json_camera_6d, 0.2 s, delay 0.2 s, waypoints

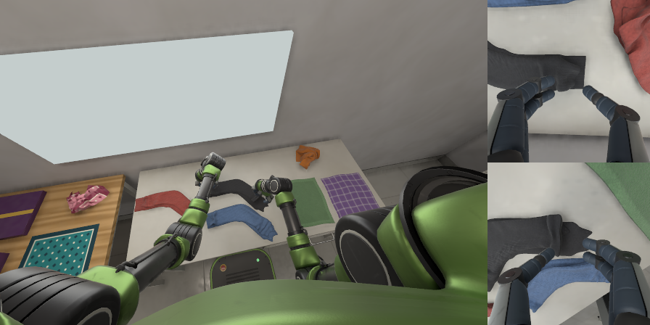R 96 186 915, 0 54 84, 82 48 -31, 42, tips 0 -30 145, 12 29 146, -12 29 146. L -199 130 951, 0 54 84, -99 13 -8, 42, tips 0 30 145, 12 -29 147, -12 -29 147. Base. Head -11 57. Camera 1750, 0 -54 -84
{"right": {"position": [0.096, 0.186, 0.915], "rotation": [0.568, -0.693, 0.443, 0.823, 0.479, -0.306], "gripper": 0.042, "thumb": [0.000, -0.030, 0.145], "index": [0.012, 0.029, 0.146], "middle": [-0.012, 0.029, 0.146]}, "left": {"position": [-0.199, 0.130, 0.951], "rotation": [0.156, 0.832, -0.533, -0.988, 0.133, -0.082], "gripper": 0.042, "thumb": [0.000, 0.030, 0.145], "index": [0.012, -0.029, 0.147], "middle": [-0.012, -0.029, 0.147]}, "base": [0.000, 0.000, 0.000], "head": [-0.188, 0.996]}

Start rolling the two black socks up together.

{"right": {"position": [0.096, 0.184, 0.913], "rotation": [0.568, -0.693, 0.444, 0.823, 0.478, -0.307], "gripper": 0.042, "thumb": [0.000, -0.031, 0.145], "index": [0.012, 0.029, 0.146], "middle": [-0.012, 0.029, 0.146]}, "left": {"position": [-0.200, 0.128, 0.950], "rotation": [0.157, 0.831, -0.534, -0.988, 0.133, -0.082], "gripper": 0.042, "thumb": [0.000, 0.030, 0.145], "index": [0.012, -0.029, 0.147], "middle": [-0.012, -0.029, 0.147]}, "base": [0.000, -0.001, 0.000], "head": [-0.188, 0.996]}
